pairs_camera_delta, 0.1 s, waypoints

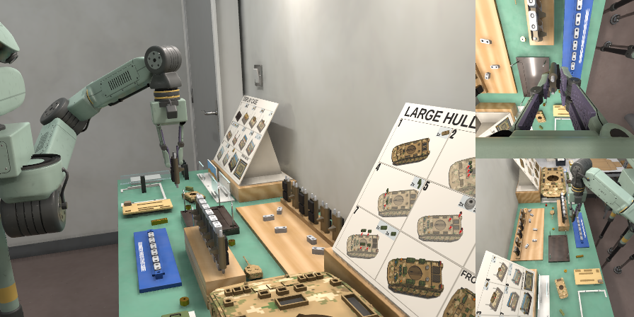R -163 -1 1154, 7 97 23, -97 12 -23, 18. Base. Camera 1275, -6 -97 -22

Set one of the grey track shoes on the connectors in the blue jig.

position x=-44 y=+20 z=+23 rotation rx=-0.3 ry=-0.1 rz=+0.5 grip=-18 | base forward=+1 left=-1 turn_left=+0.0
